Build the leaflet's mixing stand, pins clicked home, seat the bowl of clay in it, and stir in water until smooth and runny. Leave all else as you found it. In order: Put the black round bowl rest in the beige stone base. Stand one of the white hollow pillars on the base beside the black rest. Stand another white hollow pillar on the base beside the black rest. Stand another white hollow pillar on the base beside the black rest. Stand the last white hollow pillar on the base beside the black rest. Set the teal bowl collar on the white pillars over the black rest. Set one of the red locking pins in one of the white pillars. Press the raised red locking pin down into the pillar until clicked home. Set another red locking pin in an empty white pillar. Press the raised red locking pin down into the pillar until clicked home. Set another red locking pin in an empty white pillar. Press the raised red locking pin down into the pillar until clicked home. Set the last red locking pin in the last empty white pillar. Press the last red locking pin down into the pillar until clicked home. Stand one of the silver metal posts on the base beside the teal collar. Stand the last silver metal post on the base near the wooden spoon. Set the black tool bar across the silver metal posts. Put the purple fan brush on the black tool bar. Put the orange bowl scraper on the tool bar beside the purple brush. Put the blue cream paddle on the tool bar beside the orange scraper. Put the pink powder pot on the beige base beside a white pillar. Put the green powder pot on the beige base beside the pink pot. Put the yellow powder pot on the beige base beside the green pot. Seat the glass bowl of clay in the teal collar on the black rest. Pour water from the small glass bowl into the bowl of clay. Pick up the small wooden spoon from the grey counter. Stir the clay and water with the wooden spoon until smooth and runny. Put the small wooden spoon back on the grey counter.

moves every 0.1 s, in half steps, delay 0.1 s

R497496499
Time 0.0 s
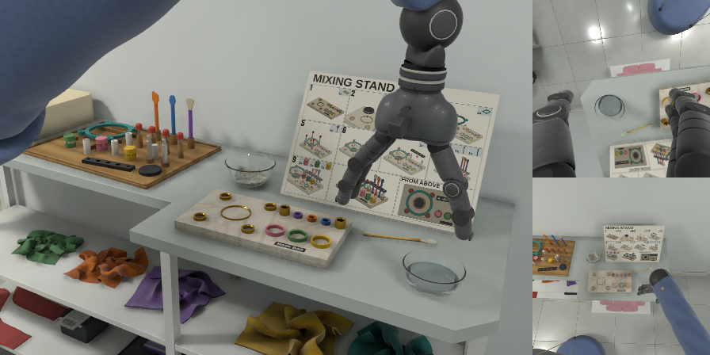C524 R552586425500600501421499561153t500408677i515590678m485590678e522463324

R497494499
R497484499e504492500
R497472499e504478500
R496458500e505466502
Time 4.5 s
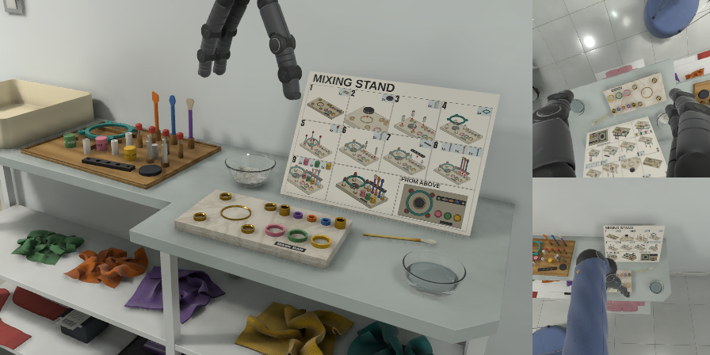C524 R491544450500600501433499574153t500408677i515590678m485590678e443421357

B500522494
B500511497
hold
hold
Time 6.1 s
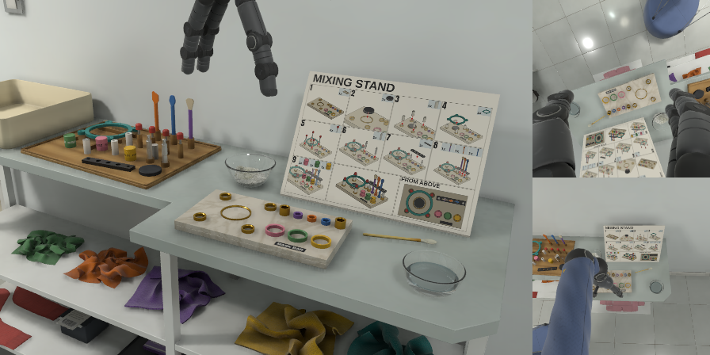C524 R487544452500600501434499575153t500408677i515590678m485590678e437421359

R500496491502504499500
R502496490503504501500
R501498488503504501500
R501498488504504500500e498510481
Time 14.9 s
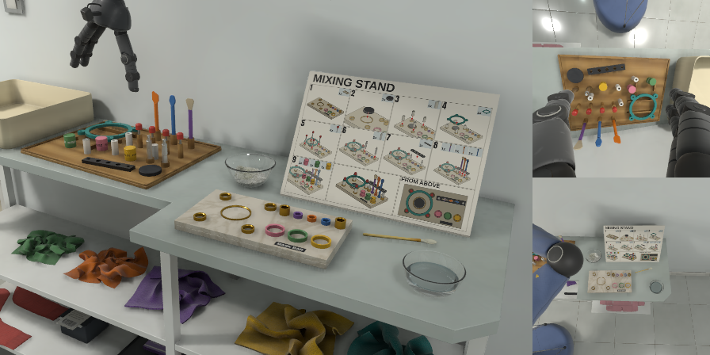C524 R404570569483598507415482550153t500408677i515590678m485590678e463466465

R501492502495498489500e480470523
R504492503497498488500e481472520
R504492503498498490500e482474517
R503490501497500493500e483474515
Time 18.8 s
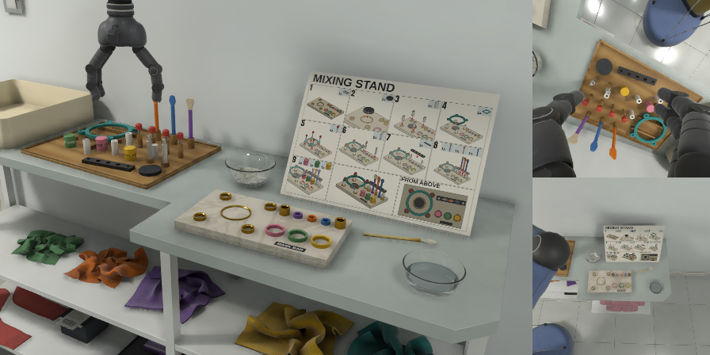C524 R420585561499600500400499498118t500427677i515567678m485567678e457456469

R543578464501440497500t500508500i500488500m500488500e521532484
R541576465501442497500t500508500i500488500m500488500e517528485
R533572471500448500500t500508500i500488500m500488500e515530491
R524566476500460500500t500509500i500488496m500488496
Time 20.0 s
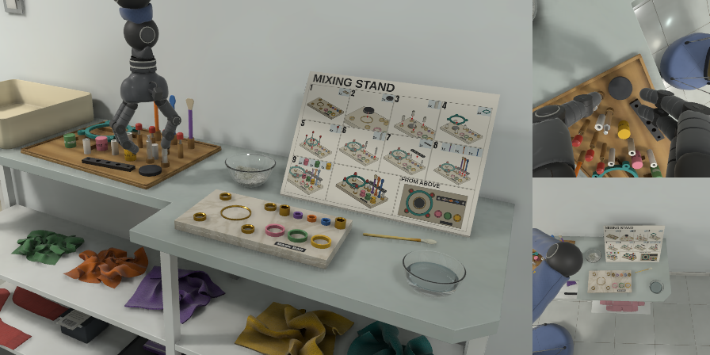C524 R431611552500600500414500448051t500461674i515535669m485535669e463467466

R497528499t500516494i500491498m500491498
R497534499t500496499i500503500m500503500
R497532499t500490498i500508501m500508501e502524510
R498530501502500499500t500487500e502520508
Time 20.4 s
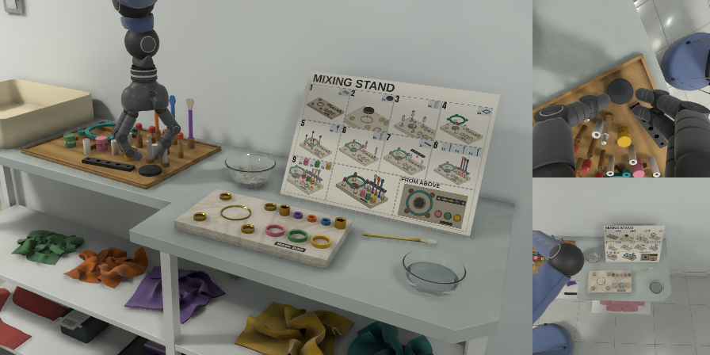C524 R431617552500600499414500448051t500463670i515536670m485536670e463471467

R496528502t500494499
R496528500
R496524500
R497518499
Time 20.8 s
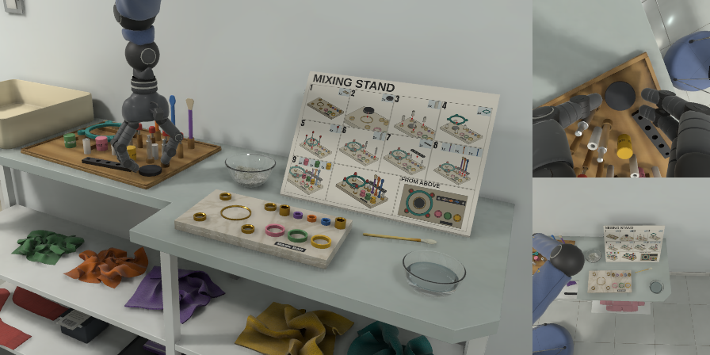C524 R431624552500600500414500448061t500457669i515541670m485541670e463475469

R498510501
hold
hold
R497498499
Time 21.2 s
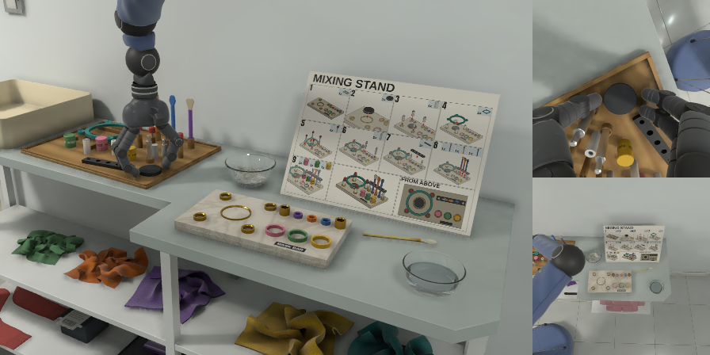C524 R431625552500600500414500448061t500457669i515541670m485541670e464476469

hold
Rt500502498i500496494m500496494
R498500501t500505492i500495493m500495493
R498502501t500505492i500496493m500496493
R497502499i500496494m500496494
R496502500i500496496m500496496
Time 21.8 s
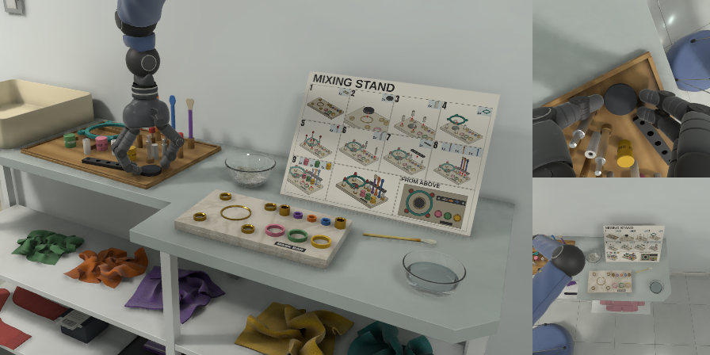C524 R431626552500600500414500448052t500462663i515536664m485536664e464477469

Rt500501499i500496498m500496498
R497502499t500502498i500495500m500495500
Rt500503498i500495500m500495500
R497502499t500504499i500495500m500495500
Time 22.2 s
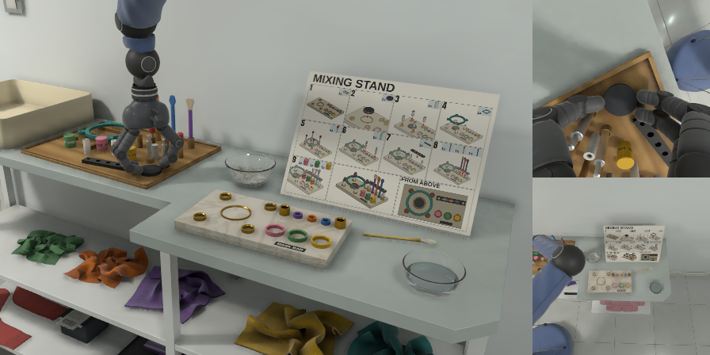C524 R431627552500600500414500448045t500464659i515530660m485531660e464478469

Rt500501501i500499499m500499499
Rt500503500i500498498m500498498
Rm500497498
Rt500504500i500498499
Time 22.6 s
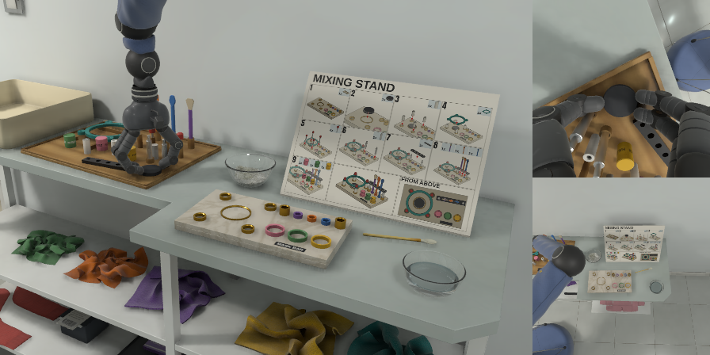C524 R431627552500600500414500448045t500463660i515530660m485531660e464478470

hold
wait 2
R498496501
R498492501
R497486499
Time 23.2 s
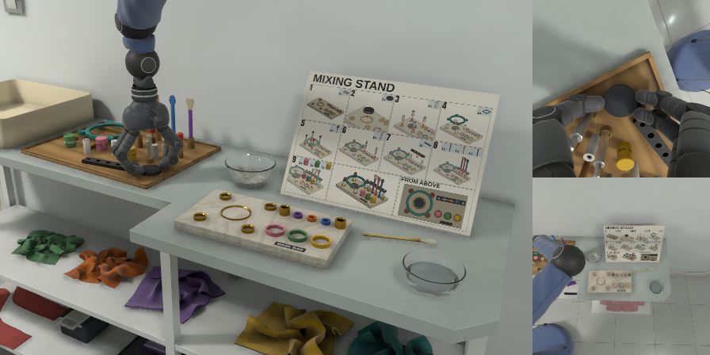C524 R431627552500600500414500448045t500463661i515530660m485531660e464478469

R496480500
R496476500
R499476498
R509476491500504500500
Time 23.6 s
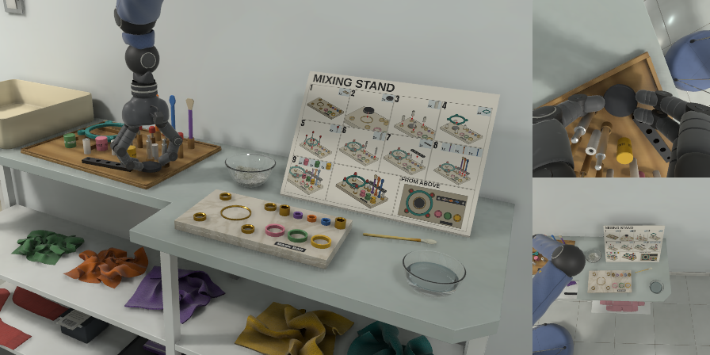C524 R431624552500600500414500448045t500463661i515530660m485531660e464476469

R523476478500510500500e509486472
R545474455500520500500e518484445
R562472434500526500500
R576472418500530500500
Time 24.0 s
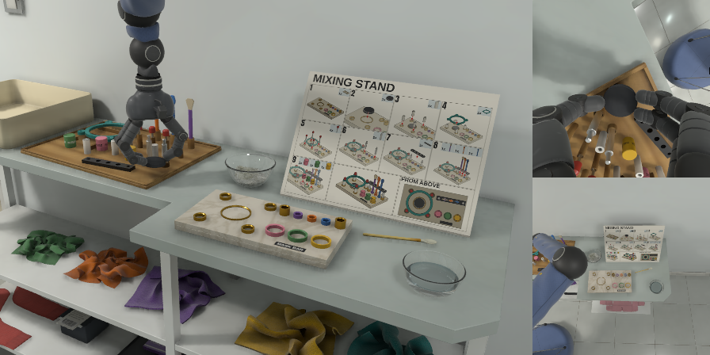C524 R438619545500600500410500457045t500463661i515530660m485531660e467471456

R583470413499534498500e528490394
R586472411497534499500e523492394
R584474415498534501500e520496396
R585480412500536500500e516500393
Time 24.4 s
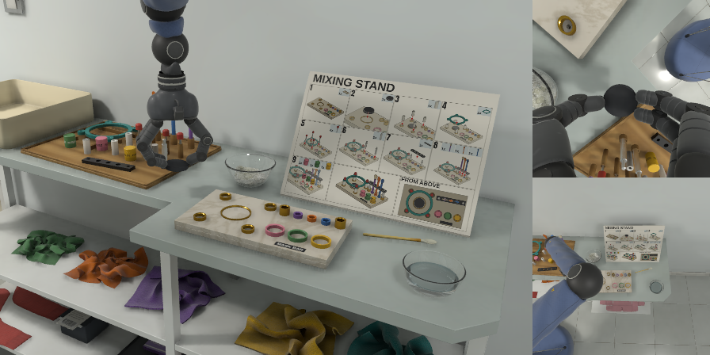C524 R456613527500600500402500479045t500463661i515530660m485531660e473469433

R586484409499536498500
R586486409499534498500
R585490412497534499500
R579494419497534499500e510542403
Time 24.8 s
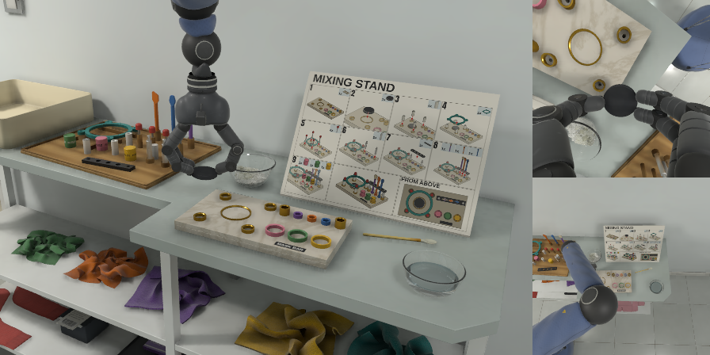C524 R472611511500600501400500502045t500463661i515530660m485531660e474470416

R569494430499528498500e511566405
R549502449499520498500t500504498i500498500m500498500e508558432
R526510470499512498500
R509508491
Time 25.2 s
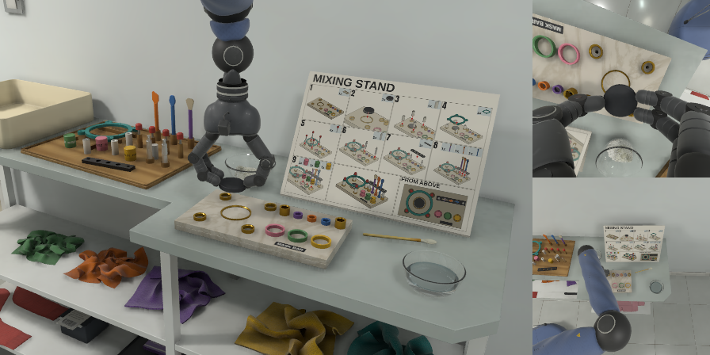C524 R487611495500600501403500523045t500464661i515530660m485531660e476480396

hold
hold
hold
R496512497
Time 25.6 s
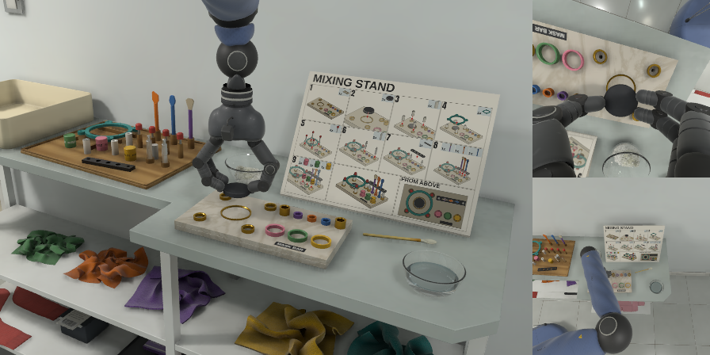C524 R488612495501600500403501524045t500464660i515531661m485531661e476480396

R496526495
R496534495
R496528497
R496522497
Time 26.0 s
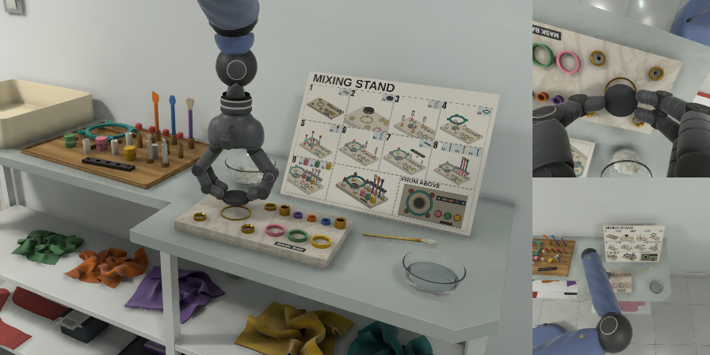C524 R488618494500600500403500524045t500464660i515531661m485531661e476484397

R496516497
R497512499
R497510499e503524501
R498508501e503528496
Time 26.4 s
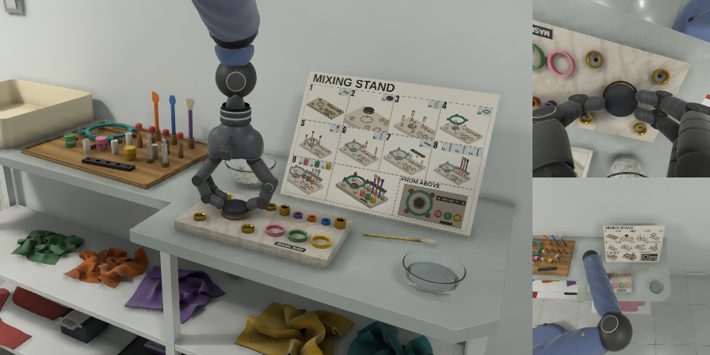C524 R488622493501600500403501524045t500464660i515531661m485531661e477487397

R498506501e503530496
hold
hold
hold
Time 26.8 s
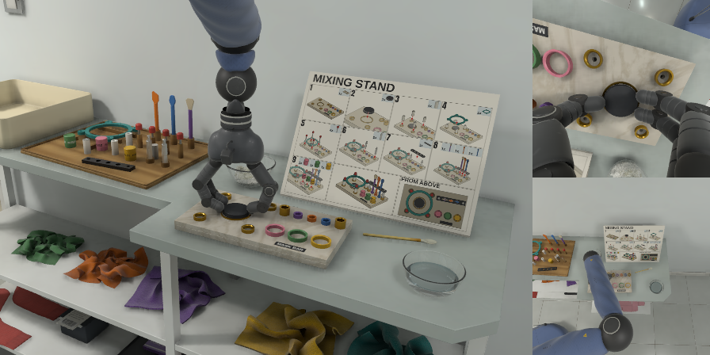C524 R488623494501600500403501524045t500464660i515531661m485531661e477490396

Rt500502499i500498500
R497494499t500501500i500499500m500499500
R497492499t500499501i500501500m500501500
R497490499t500497504i500503500m500503500
R497490499t500496505i500504500m500504500
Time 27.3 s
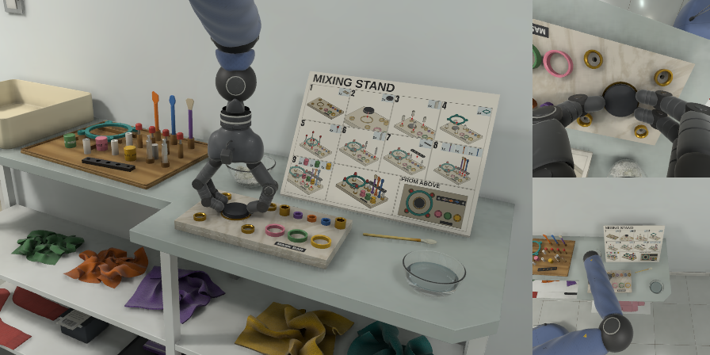C524 R488622493501600500403501524046t500463661i515531661m485532661e477490396

R496490502t500499502i500507504m500506504
R496488502t500501499i500505504
R498486501
R497480499m500500501
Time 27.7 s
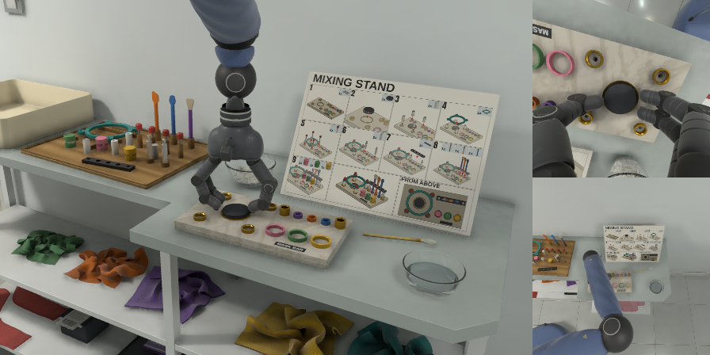C524 R488621494501600500403501524054t500462664i515538664m485538664e477489395

R497474499t500500499
R497462499t500499500
R498454501
R496454502
